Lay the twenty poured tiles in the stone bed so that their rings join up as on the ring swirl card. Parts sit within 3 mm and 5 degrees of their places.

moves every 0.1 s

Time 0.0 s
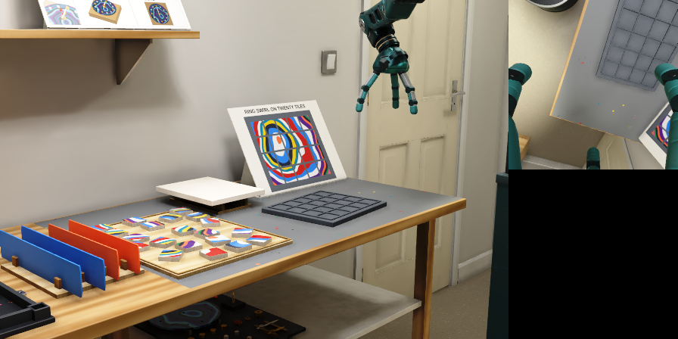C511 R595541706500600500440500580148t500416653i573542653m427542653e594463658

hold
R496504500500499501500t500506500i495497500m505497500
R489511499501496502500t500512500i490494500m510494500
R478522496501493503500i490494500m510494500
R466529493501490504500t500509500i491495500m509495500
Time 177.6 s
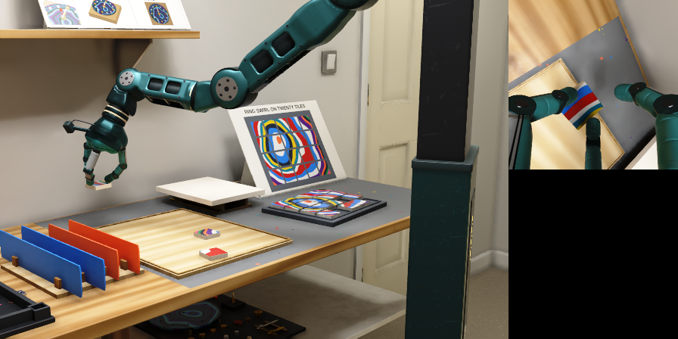C511 R406576651466588533530477593046t500470652i532518653m476514653e492521624

R500482500e500478500
R500488500e500481500
hold
hold
hold
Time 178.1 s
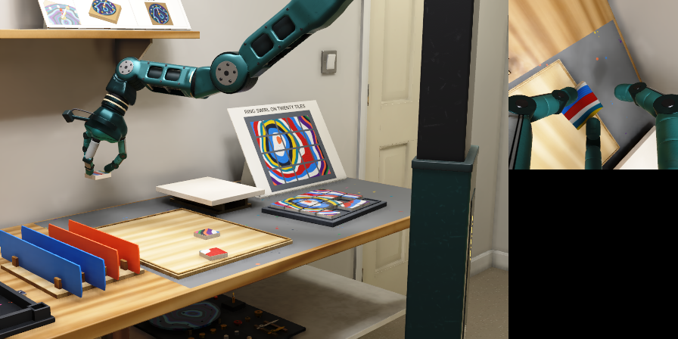C511 R406571651467588533530477593046t500470652i532518653m476514653e492514624

hold
hold
R507502506502497499500
R515505514504493497500
R526510526507486494500
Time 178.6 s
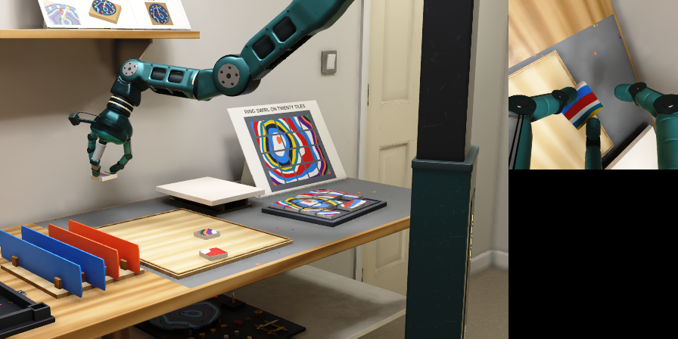C511 R410572655467588534522472593046t500470652i532518653m476514653e494515625

R534512536509481493500
R543515543510478492500
R548516545510476491500
R550514545510475491500
R552512543510475492500
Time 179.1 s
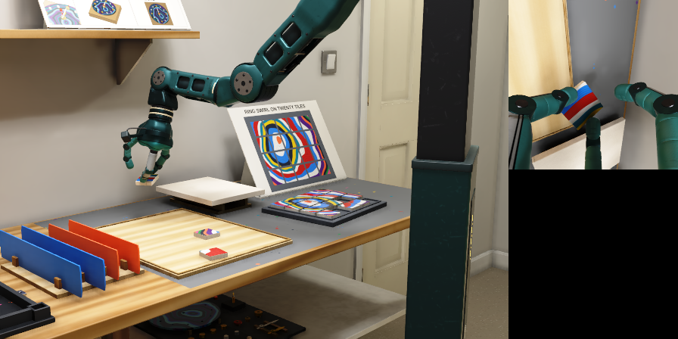C511 R433580677464586535478455587046t500470652i532518653m476514653e503520633

R554510542510475492500
R555508540509476492500
R557505538508476492500
R559504536507477492500
R561503533505477493500
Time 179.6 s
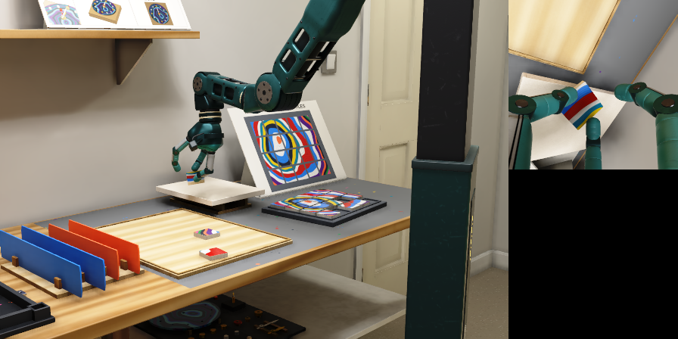C511 R463584697460586531439450562046t500470652i532518653m476514653e517526640

R562503529504478493500
R564502525502479494500
R565503521501479495500
R566503517499480495500
R567505512497480495500
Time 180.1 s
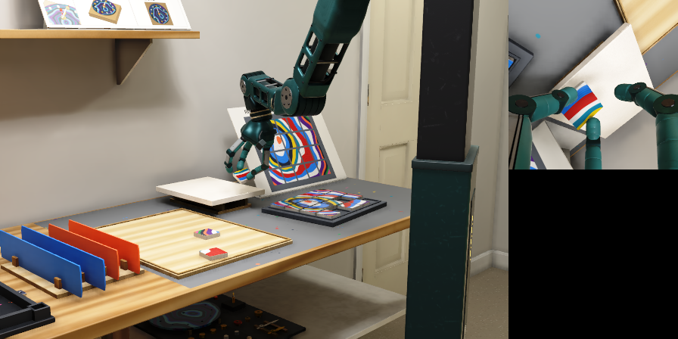C511 R497585709459590516417456533046t500470652i532518653m476514653e532529645

R567505505493481495500
R568506499490482495500
R566506493488484496500
R565507487486486497500
R564509480484489497500
